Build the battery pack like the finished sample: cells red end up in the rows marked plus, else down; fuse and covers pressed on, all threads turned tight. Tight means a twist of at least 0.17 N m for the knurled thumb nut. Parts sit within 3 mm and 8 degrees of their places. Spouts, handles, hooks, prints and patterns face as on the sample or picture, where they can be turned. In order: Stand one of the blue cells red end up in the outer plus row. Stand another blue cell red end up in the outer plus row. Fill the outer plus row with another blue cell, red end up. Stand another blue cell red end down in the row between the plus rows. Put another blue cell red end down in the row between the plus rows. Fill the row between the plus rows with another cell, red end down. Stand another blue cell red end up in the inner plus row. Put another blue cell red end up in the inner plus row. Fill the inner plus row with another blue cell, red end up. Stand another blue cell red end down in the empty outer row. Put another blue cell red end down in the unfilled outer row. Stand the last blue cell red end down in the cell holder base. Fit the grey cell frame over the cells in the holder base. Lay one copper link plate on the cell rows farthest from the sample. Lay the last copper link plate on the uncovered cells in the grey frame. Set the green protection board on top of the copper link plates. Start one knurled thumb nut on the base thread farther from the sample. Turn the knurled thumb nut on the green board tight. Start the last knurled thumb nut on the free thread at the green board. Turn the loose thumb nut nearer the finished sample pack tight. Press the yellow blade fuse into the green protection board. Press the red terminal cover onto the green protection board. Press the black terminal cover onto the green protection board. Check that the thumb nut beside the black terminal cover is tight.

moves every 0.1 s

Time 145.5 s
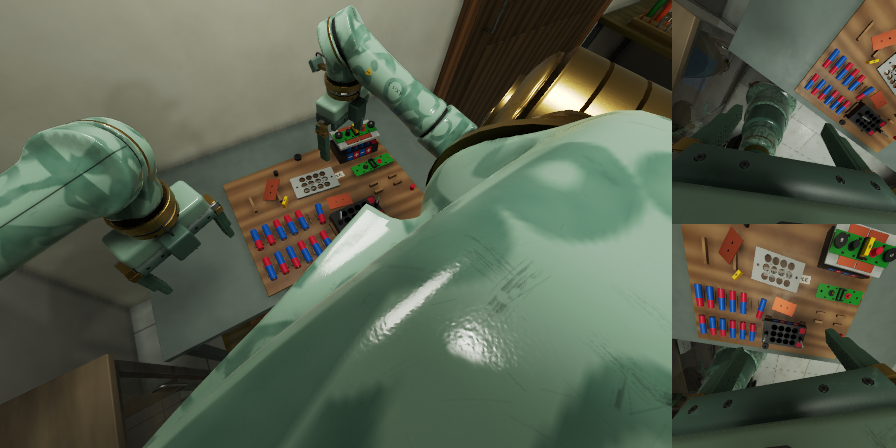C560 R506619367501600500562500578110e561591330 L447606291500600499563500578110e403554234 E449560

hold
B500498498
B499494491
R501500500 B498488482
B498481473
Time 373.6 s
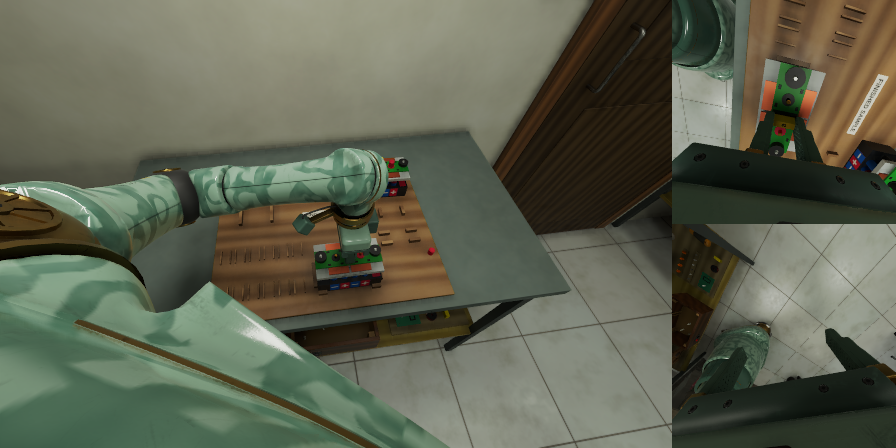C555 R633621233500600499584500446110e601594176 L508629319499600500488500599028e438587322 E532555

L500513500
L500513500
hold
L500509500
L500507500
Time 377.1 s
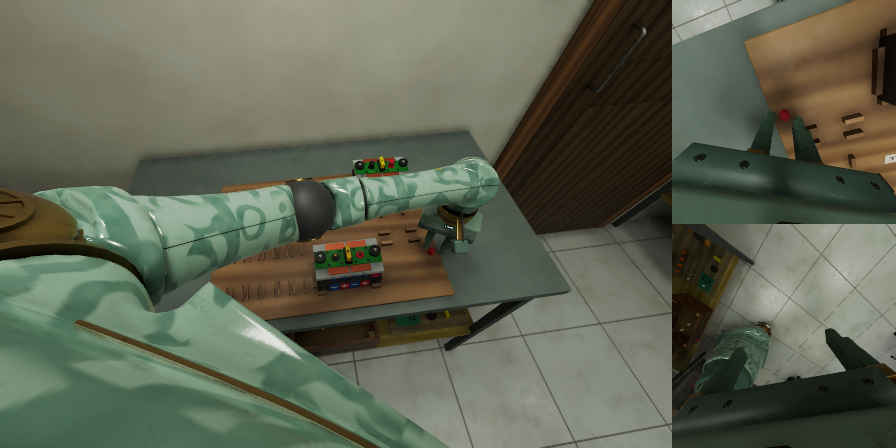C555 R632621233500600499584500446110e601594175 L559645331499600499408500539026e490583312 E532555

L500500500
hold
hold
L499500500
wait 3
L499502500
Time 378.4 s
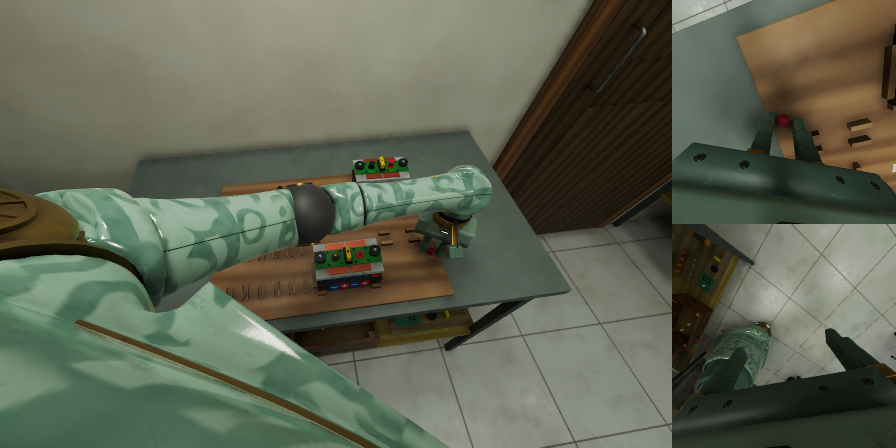C555 R632621233500600499584500446110e601594175 L558649331500600500408500538026e490584311 E532555

hold
L500501499500500500474
L500500500
hold
hold
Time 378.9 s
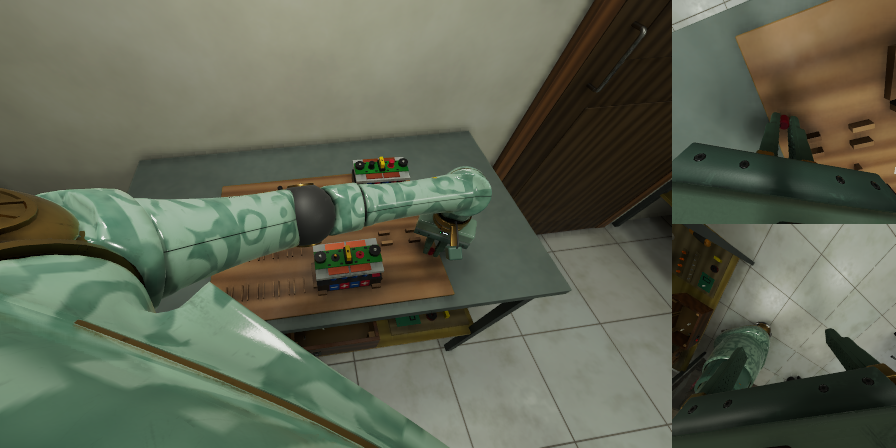C555 R632621233500600499584500446110e601594175 L558650331500600500408500538013e490584311 E532555

L499498500
L499491499500501500500
L496483499500503500500
L486475496500511500500
L474469493499519500500
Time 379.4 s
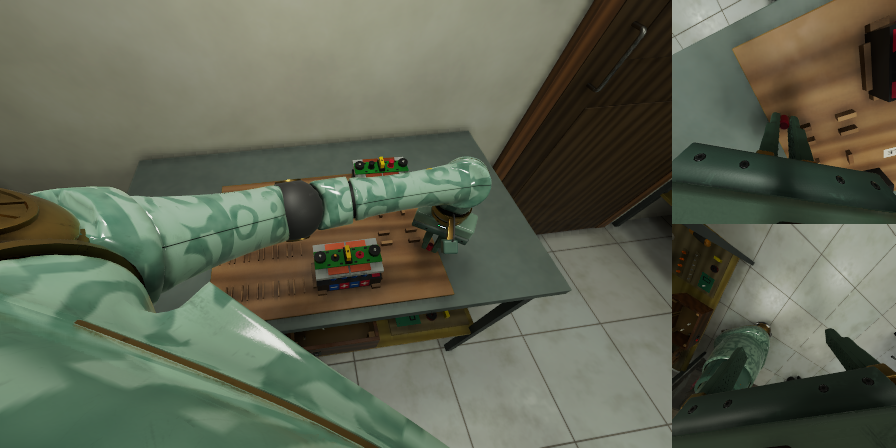C555 R632621233500600499584500446110e601594175 L554642330500600500413500549013e485585314 E532555

L462469490499525501500
L455471488499529501500
L452474487499531501500
L451474487499531501500
L451476486499530502500
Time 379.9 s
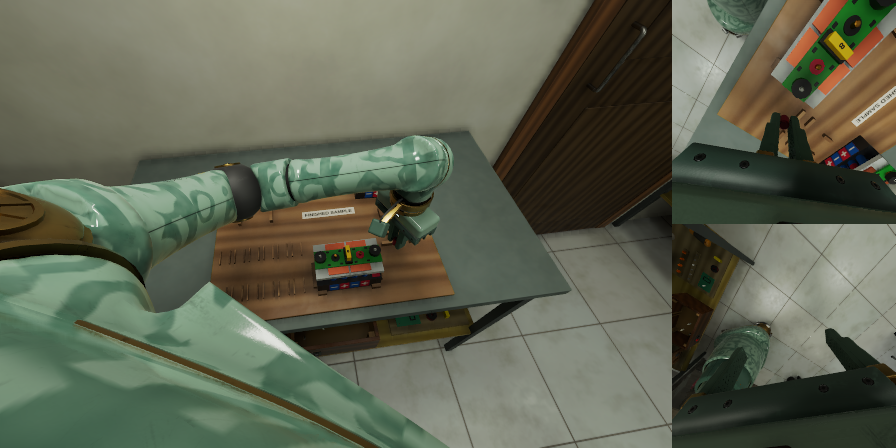C555 R632621233500600499584500446110e601594175 L533628324501600500446500584013e461586323 E532555

L453480486499530502500
L461491489499527501500
L469502491499522501500
L481509495500514501500
L493511498
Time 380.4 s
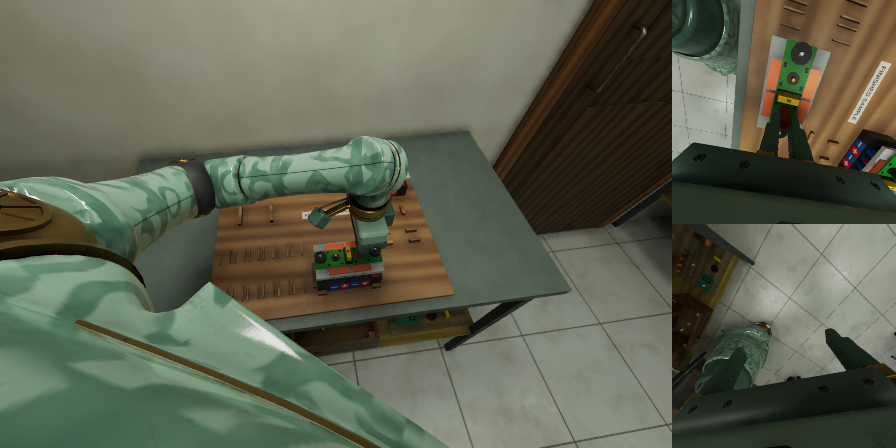C555 R632621233500600499584500446110e601594175 L514625319499600500487500599013e444585325 E532555

L499507500500501500500
L500502500
hold
hold
hold
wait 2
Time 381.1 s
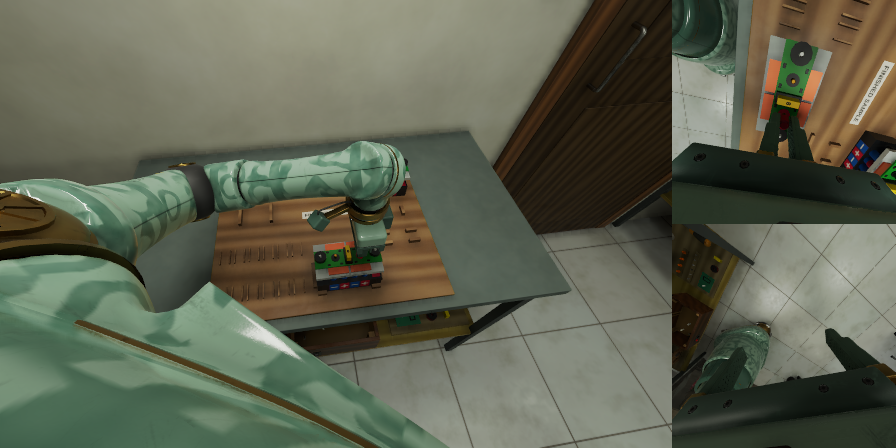C555 R632621233500600499584500446110e601594175 L514627319499600500487500599013e443586324 E532555

L500501500
L501502500
L501503499500501500500
L500504499e501505495
L499505500e501506495
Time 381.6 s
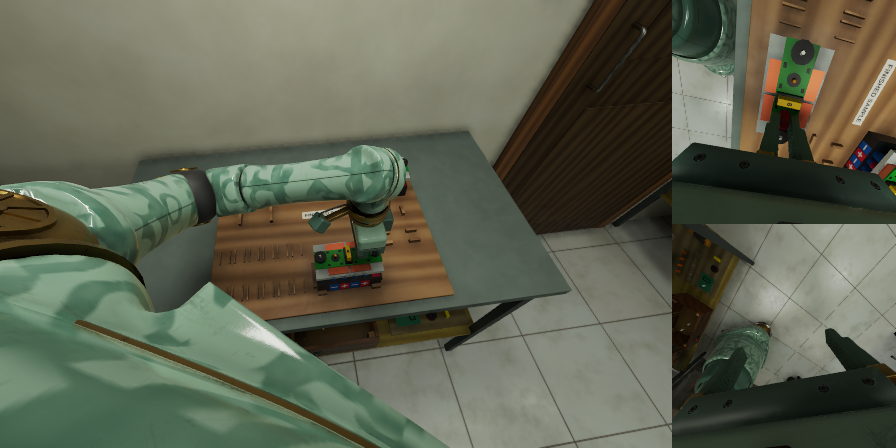C555 R632621233500600499584500446110e601594175 L514628319499600499488501599013e444587323 E532555

L500504500e500504497
L500504500e500503498
L500502500e500501498
L500501500
hold
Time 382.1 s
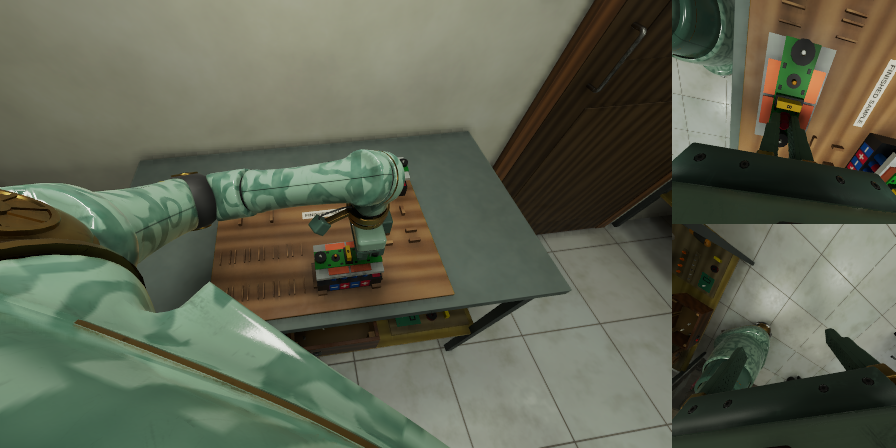C555 R632621233500600499584500446110e601594175 L514630319499600499488500599013e444589321 E532555

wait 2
L500500500
L500502500
L500504500
L500506500
L500508500
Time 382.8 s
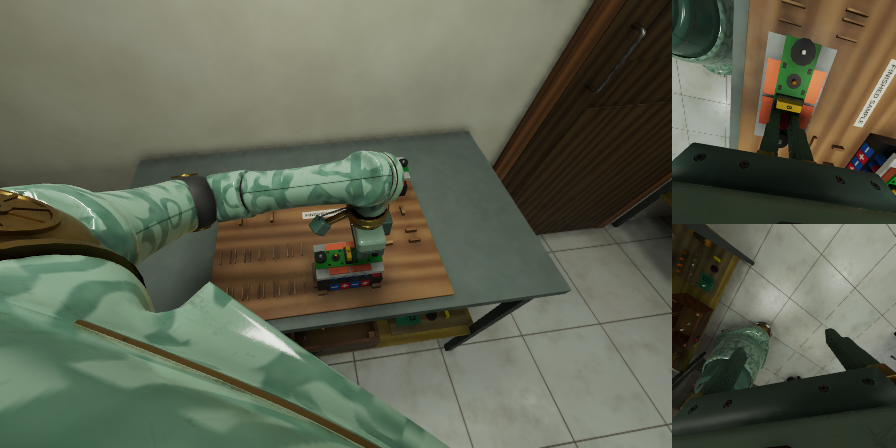C555 R633621233500600499584500446110e601594176 L514631320500600500488500599013e444589321 E532555

L500510499
L500511500
hold
L500508500
L500505500
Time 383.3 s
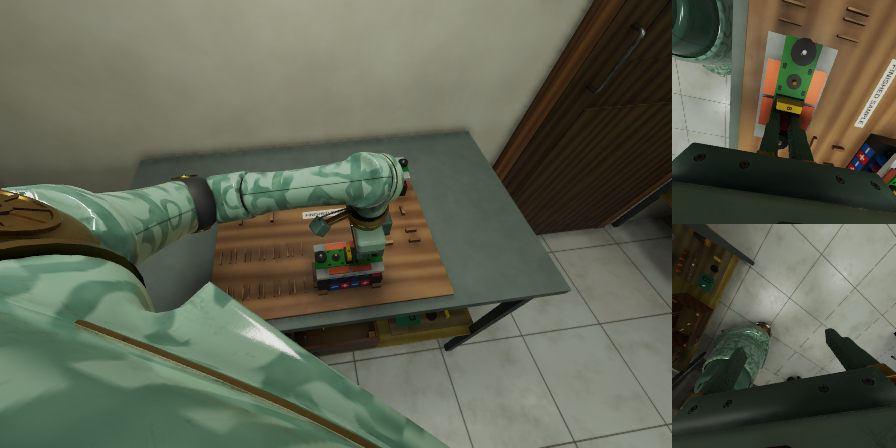C555 R633621233500600499584500446110e601594176 L514631320500600500488500599013e444589321 E532555

L500502500
L500500500
hold
L500499500
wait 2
L500499500500500500510
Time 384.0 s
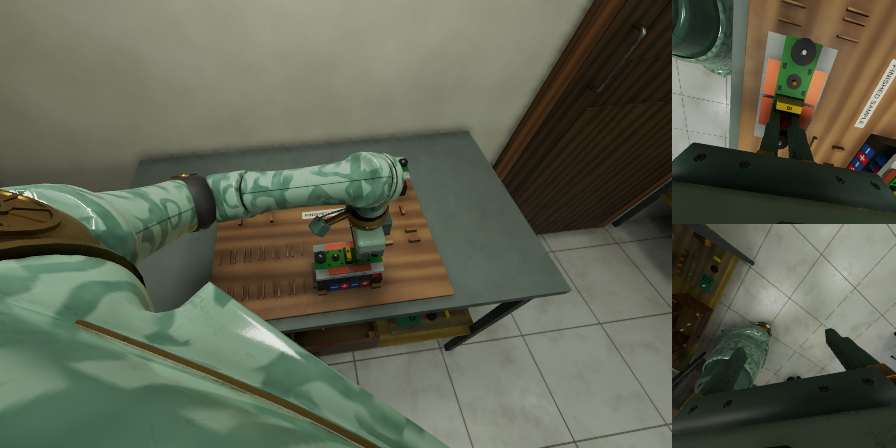C555 R632621233500600499584500446110e601594175 L514631319500600499488500599013e443589321 E532555

L500499500500500500507
hold
hold
L499497499
L499489500500499500500
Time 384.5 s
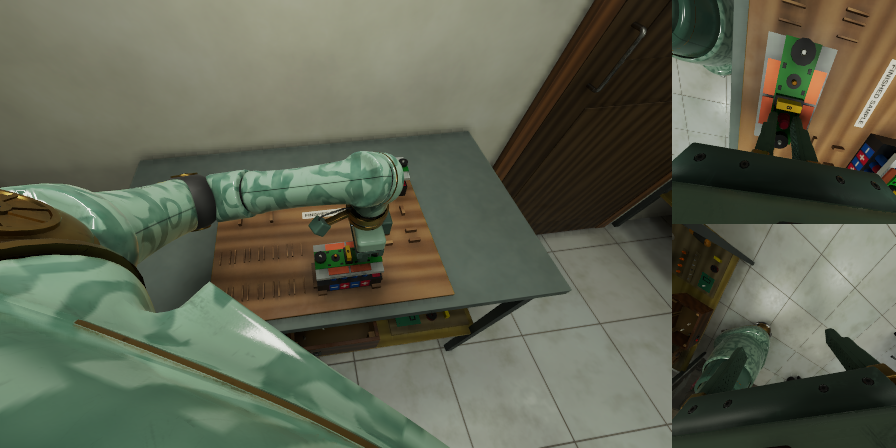C555 R632621233500600499584500446110e601594175 L514631319499600499488501599020e443589321 E532555

L494484506500494500500
L485483518500484500500
L476489529500476500506e477487506
L469500538500471500500e470492500
L465509541500470500500e469495495
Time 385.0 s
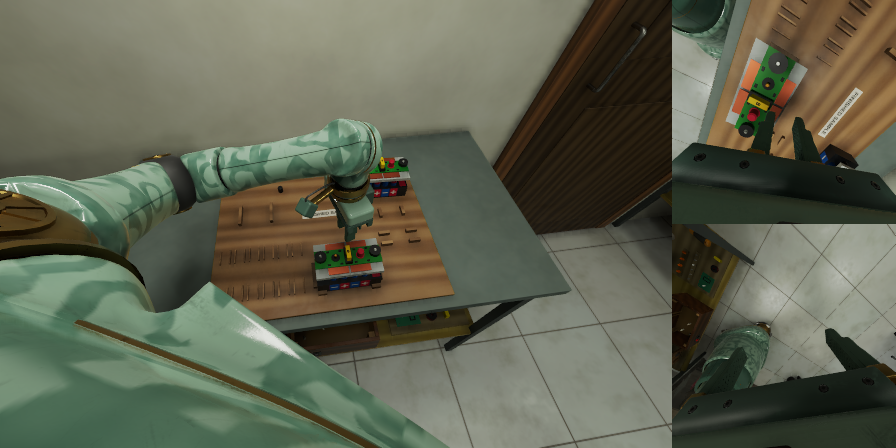C555 R632621233500600499584500446110e601594175 L505625331500600499456500590026e434582325 E532555

L464513542500470500500
L464514542500471500500
L465514542500472500500
L465514542501472500500
L465514541501471501500
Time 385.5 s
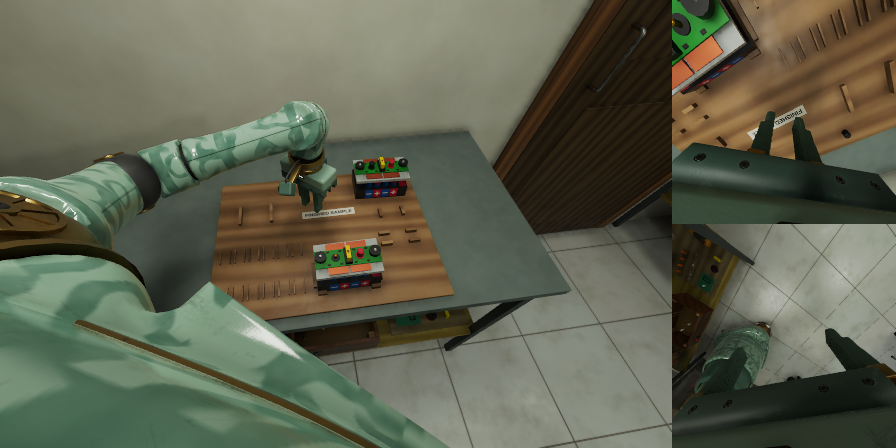C555 R632621233500600499584500446110e601594175 L486632354500600499416501554026e422579322 E532555

L465514541501471500500
L466515541501472500500
L467515539500473500500
L470515537500474500500e507503501
L475514531501477501500
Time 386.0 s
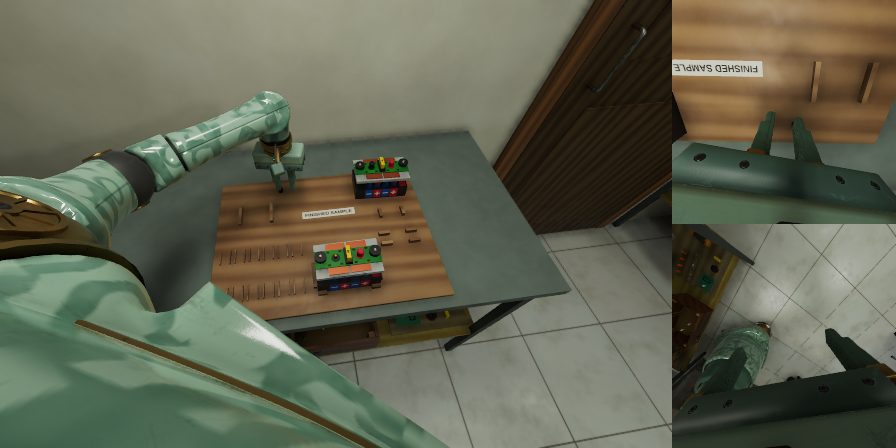C555 R632621233500600499584500446110e601594175 L468640376500600499400500504026e421579322 E532555

L484513519501484501500
L492509510501491500500
L498505503
hold
hold
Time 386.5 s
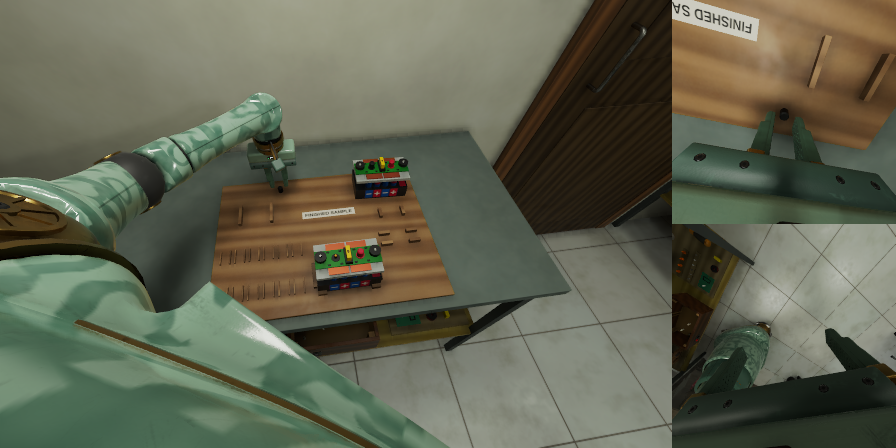C555 R632621233500600499584500446110e601594175 L463645382500600499401500487026e423580323 E532555

hold
hold
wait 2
L500502500
L500505500
L500508500
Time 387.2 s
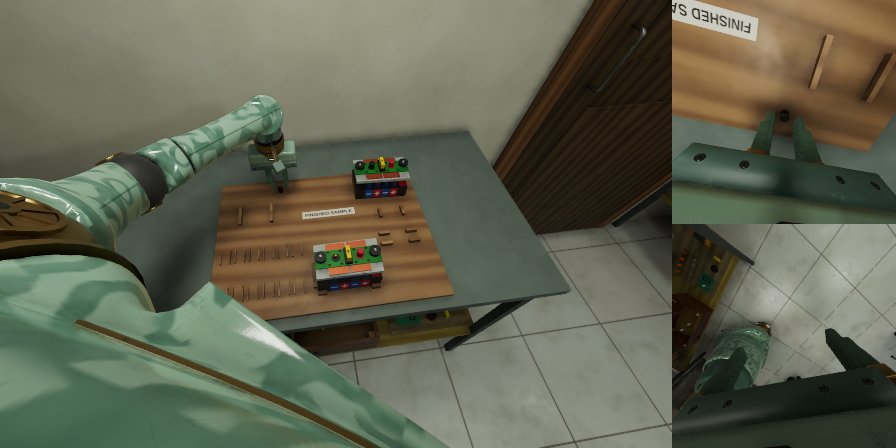C555 R632621233500600499584500446110e601594175 L463646382500600500401500488026e424580323 E532555

L499510499
L499509499
L500507499
hold
L500500500500500500474
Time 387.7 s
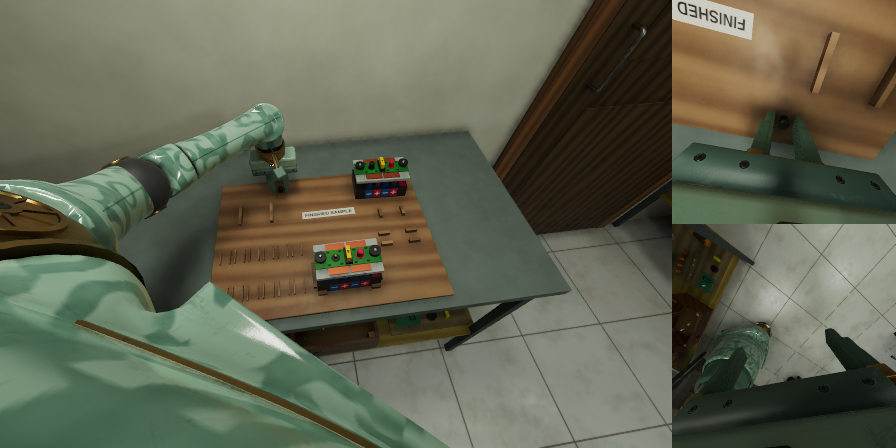C555 R632621233500600499584500446110e601594175 L463650382500600500401500488023e425582322 E532555

hold
hold
hold
L500498499
L502492496501502500500
L506486490500506500500
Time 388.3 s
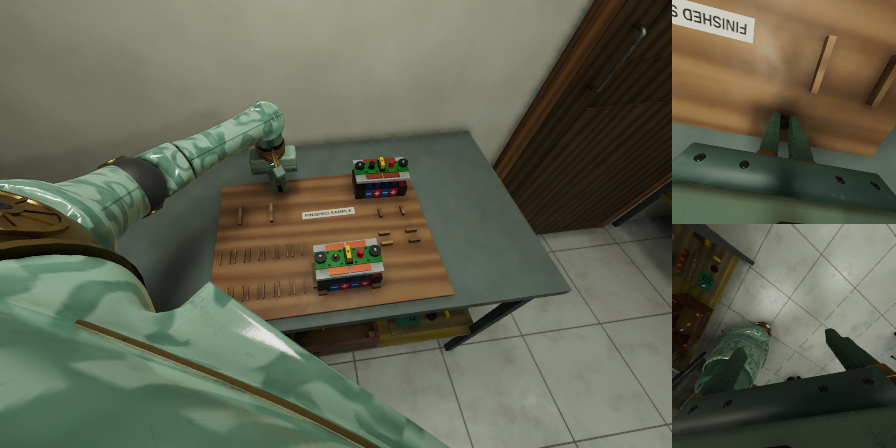C555 R632621233500600499584500446110e601594175 L464648381500600500401500490013e424581322 E532555

L515483475500517500500
L523482461500527500500
L528481453499532500500
L529481451498534500500
L530481451499535500500
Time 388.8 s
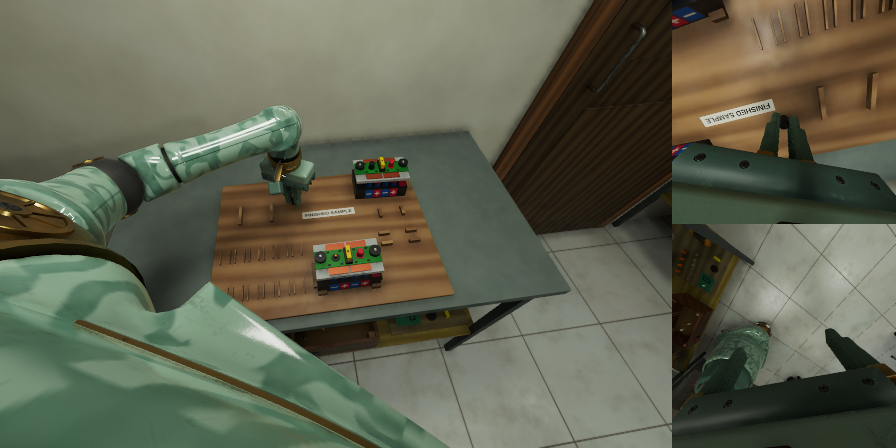C555 R632621233500600499584500446110e601594175 L475639361500600500407500536013e417579320 E532555

L530481451499535500500
L530481451499534500500
L530481450499534500500
L530481451499534500500e518507505
L529482452499533500500
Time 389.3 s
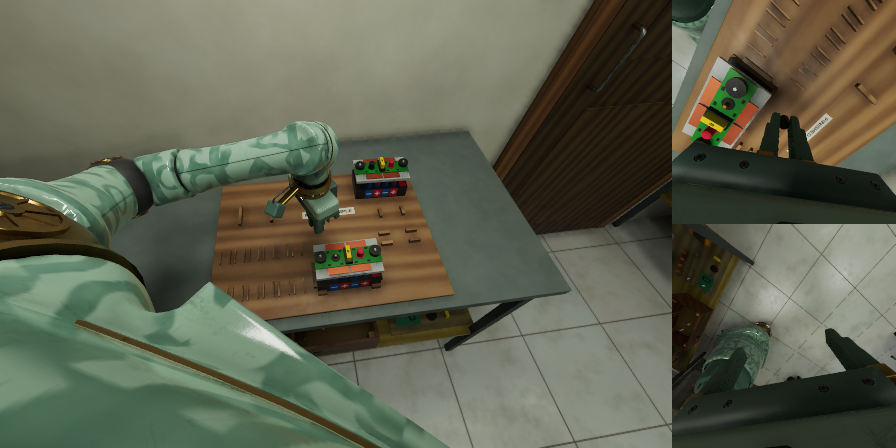C555 R632621233500600499584500446110e601594175 L491629335500600500447500584013e421580321 E532555

L528485455499532500500
L525489460499529500500
L516499474499520500500
L508508488500510500500
L502508496500504500500
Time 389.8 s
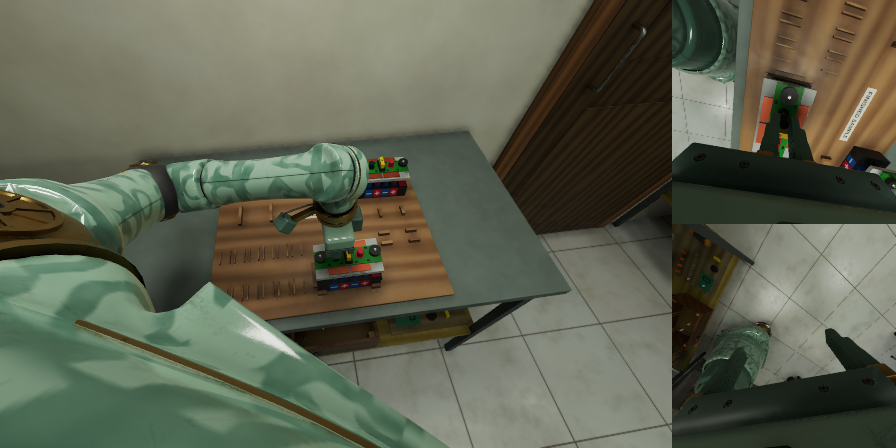C555 R632621233500600499584500446110e601594175 L501626318499600500487500599013e430584322 E532555

L500503499500501500500
L500500500
hold
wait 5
L499502500
L499504500
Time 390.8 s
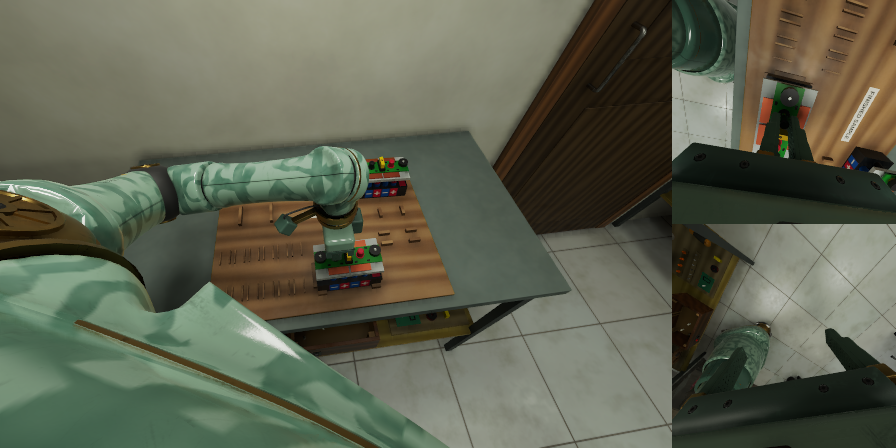C555 R632621233500600499584500446110e601594175 L501627318499600499487500599013e431585322 E532555

L500505500
L500504500
L500504500
L500503500
L500502500
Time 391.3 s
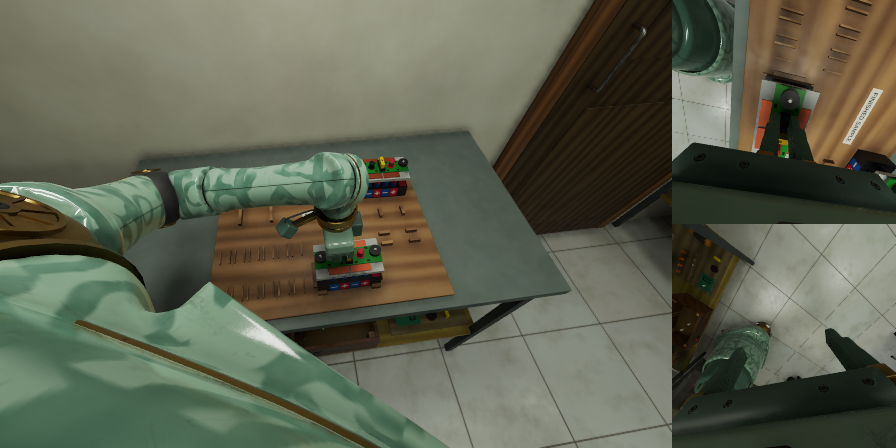C555 R632621233500600499584500446110e601594175 L501630318499600500487500599013e430586321 E532555

hold
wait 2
L500500500
L500502500e500504496
L500504500
L500506500
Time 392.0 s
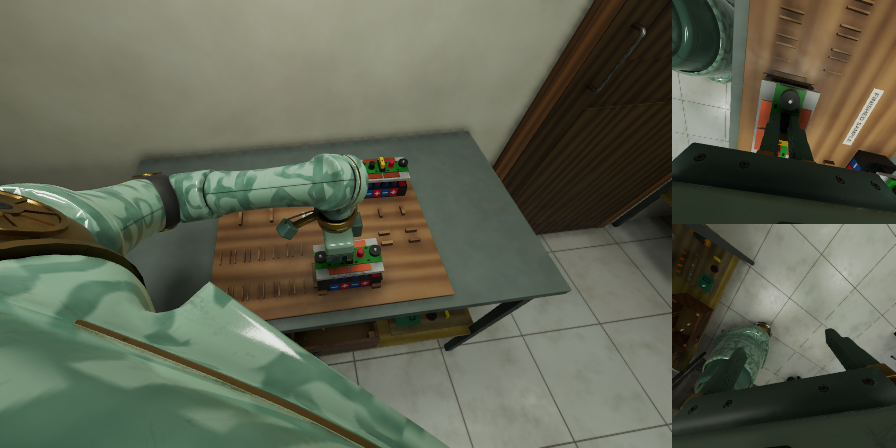C555 R633621233500600499584500446110e601594175 L501630318499600500487500599013e430587320 E532555

L500508500
L500510500
L500511500
L500512500
L500509500
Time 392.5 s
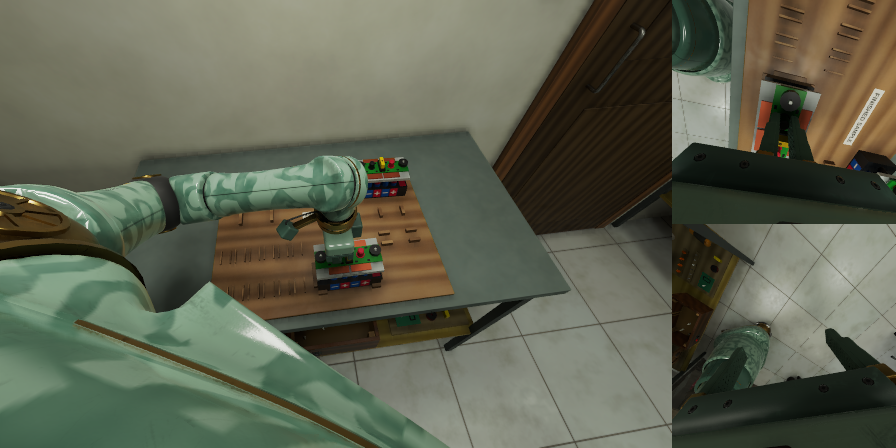C555 R633621233500600499584500446110e601594176 L501631318500600500487500599013e430588320 E532555

L500506500
L500503500
L500500500
hold
L500499500
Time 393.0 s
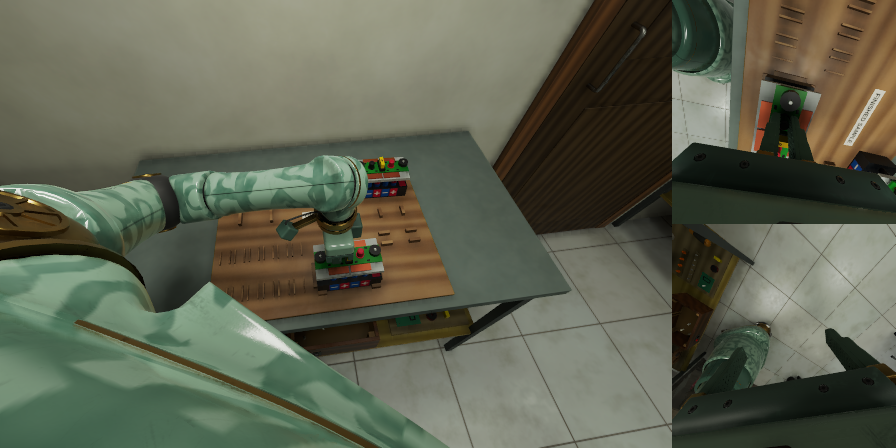C555 R632621233500600499584500446110e601594175 L501631318499600499487500599013e430587319 E532555

hold
hold
L500499500500500500510
L500499500500500500507
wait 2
L500498500
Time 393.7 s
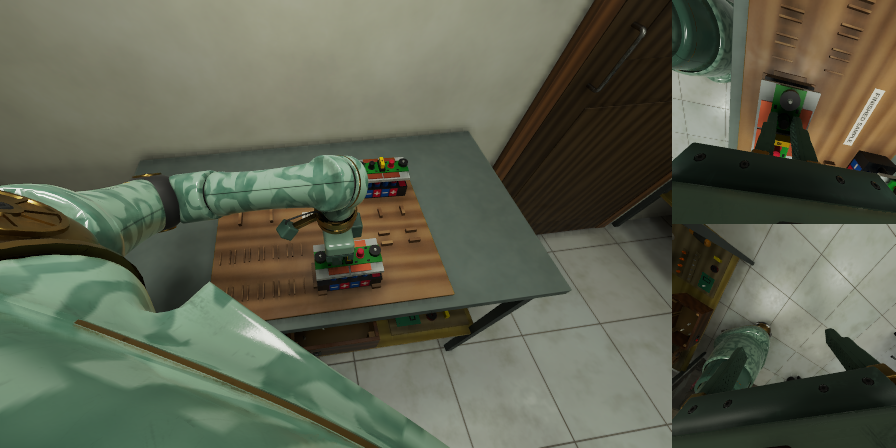C555 R632621233500600499584500446110e601594175 L501631318499600499487500599020e430587320 E532555

L500492499500498500500
L499486499500493500500
L498486500500480500500
L498489500500468500510
L498494499500461500500e498493505
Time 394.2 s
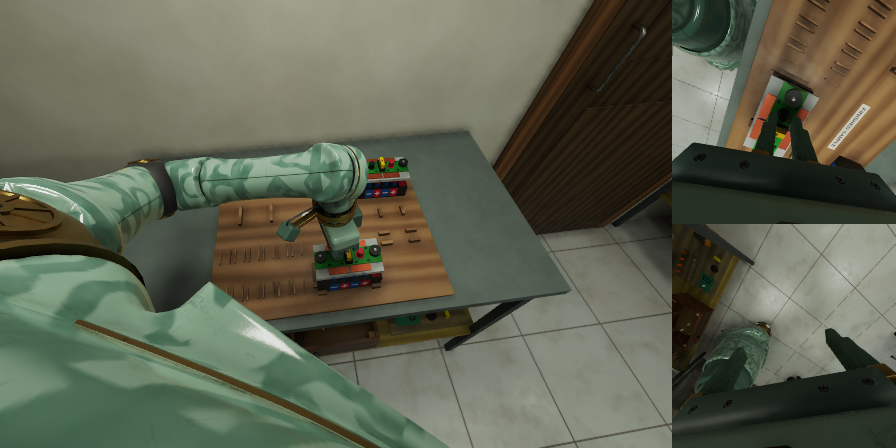C555 R632621233500600499584500446110e601594175 L501625318499600500461500592020e430582323 E532555

L497497499500458500500e497495503
L497498500500457500500
L497499500500457500500
L497500499500458500500
L496499499500458500500
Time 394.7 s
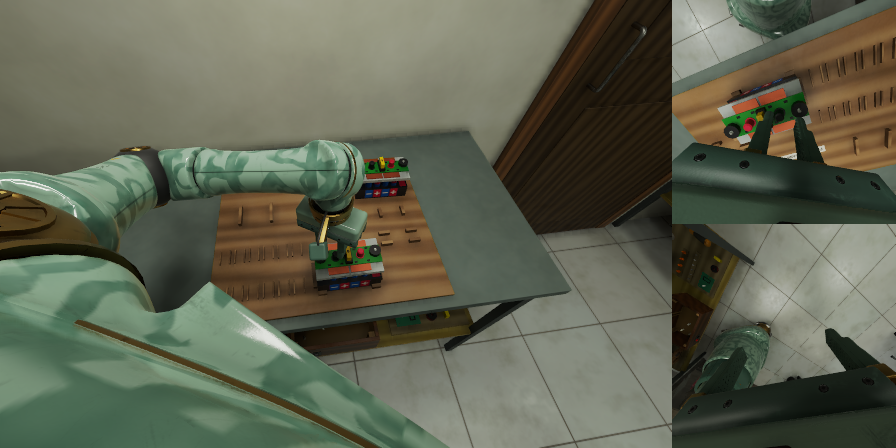C555 R632621233500600499584500446110e601594175 L499624317499600500407499536030e428579325 E532555

L496499499500458500500e496496501
L497500500500458500500e497497501
L497500500500457500500
L497499499500457500500
L497499499500457500500
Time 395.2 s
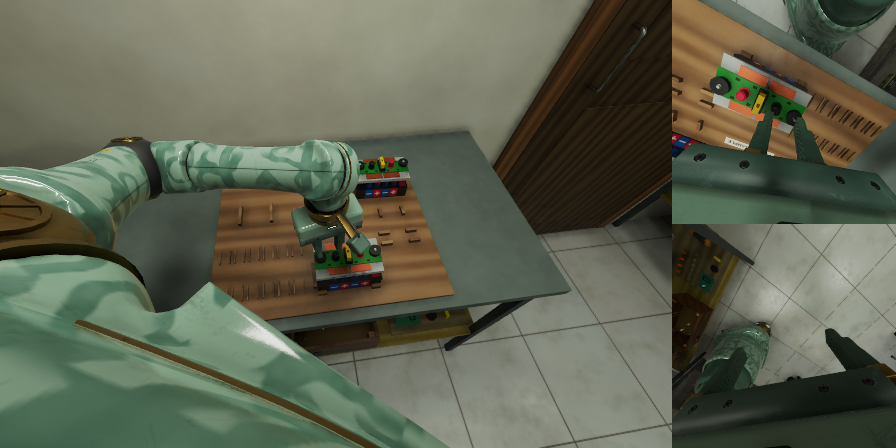C555 R632621233500600499584500446110e601594175 L497624317499600500409499458030e427576327 E532555

L497499499500458500500e497497501
L497499500500458500500
L497500499500458500500
L497499499500457500500
L497499500500458500500
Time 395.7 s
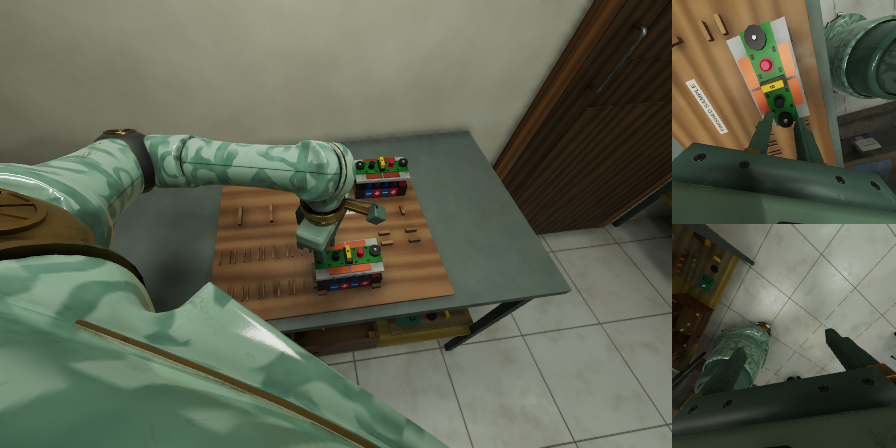C555 R632621233500600499584500446110e601594175 L496624317499600499467499406030e425573328 E532555

L497499500500458500500
L496500499500457500500e496498499
L496500499500457500500
L497501499500457500500
L497502500500458499500
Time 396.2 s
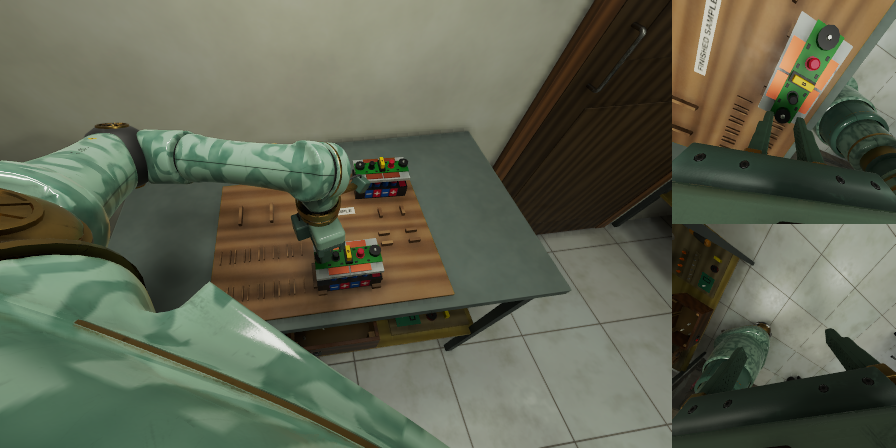C555 R632621233500600499584500446110e601594175 L494624317499600499537500407030e424571328 E532555

L497503500500460500500
L498505500500468500500
L499506500500479500500
L499505499500490500500
hold
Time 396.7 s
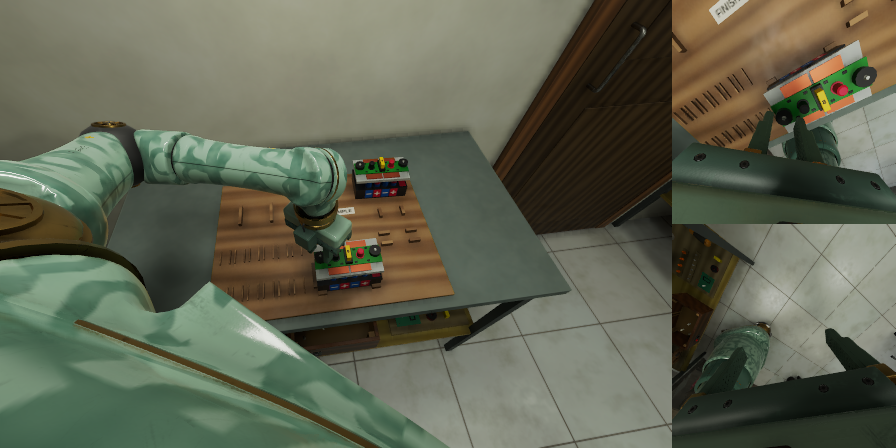C555 R632621233500600499584500446110e601594175 L493627317499600499582500443030e422571328 E532555

hold
L500499500500500500500
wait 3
L500501500
L500503500
L500506499
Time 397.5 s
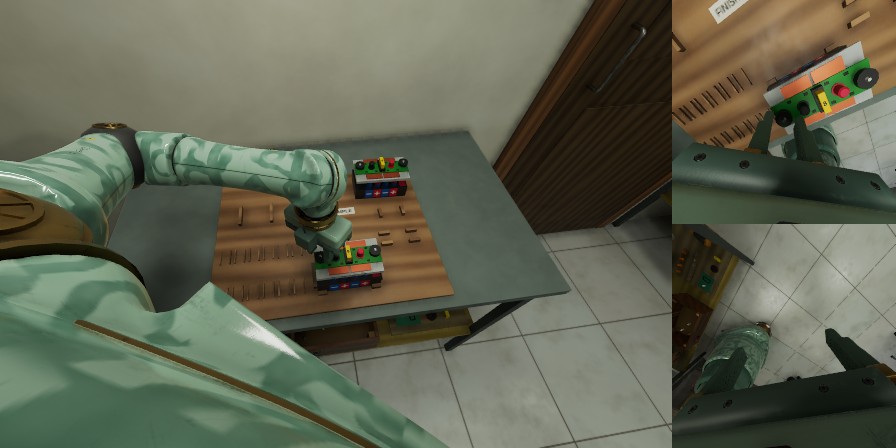C555 R632621233500600499584500446110e601594175 L493628317499600499582500443030e422571328 E532555

L500508499
L500507499
L500504500
L500502500
hold
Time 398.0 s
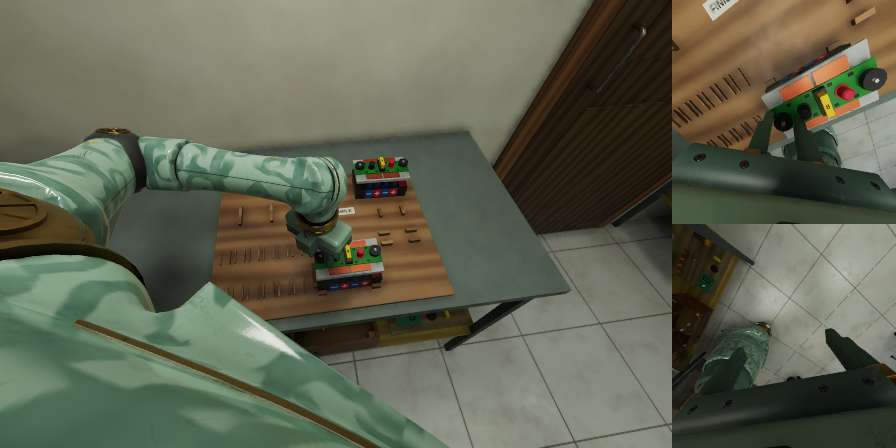C555 R632621233500600499584500446110e601594175 L493631317499600499582500443030e423572327 E532555

hold
L499499500500500499470
hold
hold
L500500499
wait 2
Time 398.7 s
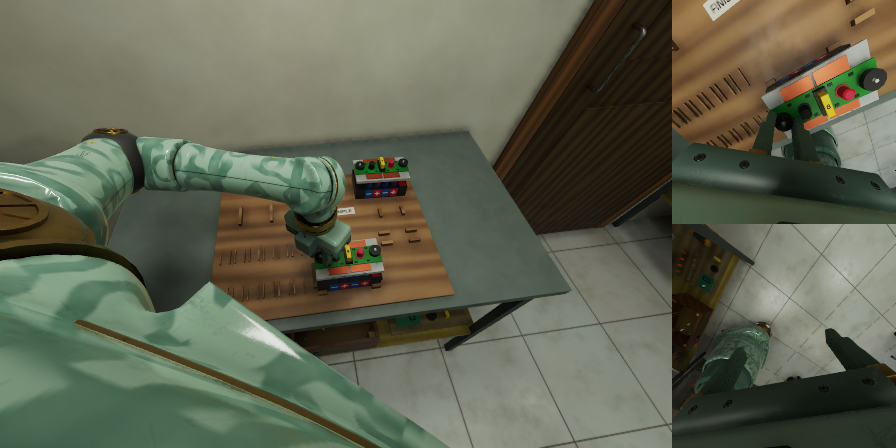C555 R632621233500600499584500446110e601594175 L493631317500600499582500443023e422572327 E532555

L500500499500507500500
L500500499500514500500
L500500499500518500500
L500500499500518500500
L500500499500512500500
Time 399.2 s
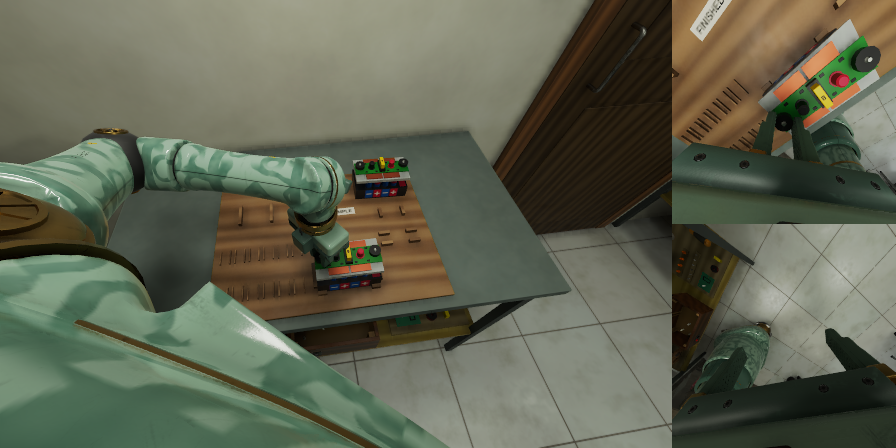C555 R632621233500600499584500446110e601594175 L493631317500600499567500426023e422572327 E532555

hold
hold
L500500499500501500510
L500500499500501500505
L500499500
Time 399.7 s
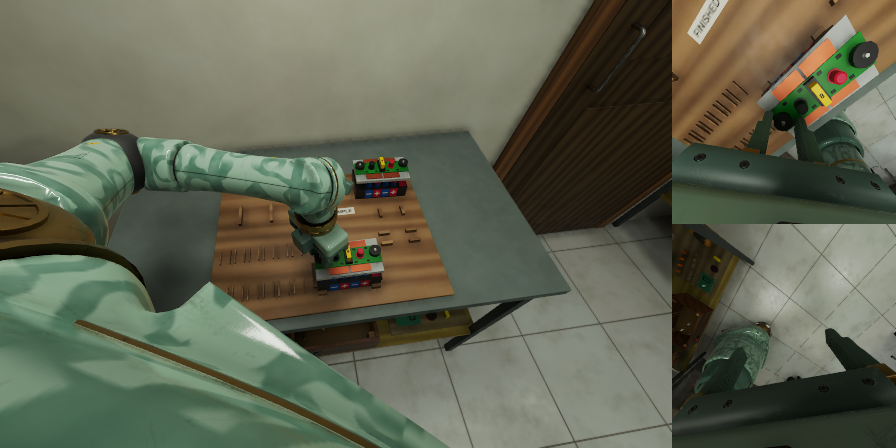C555 R632621233500600499584500446110e601594175 L493631317500600499565500424028e422573327 E532555

L500494501
L500487503
L498476511500499500500e498489505
L497467521
L496462528
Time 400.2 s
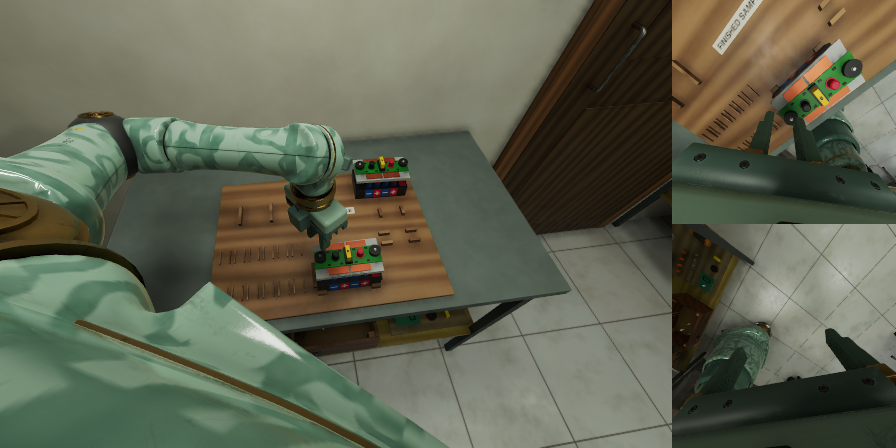C555 R632621233500600499584500446110e601594175 L493621321500600499566499425028e421567329 E532555

L496465529500500500532
L497478522
L498491514
L498499507
L499500502
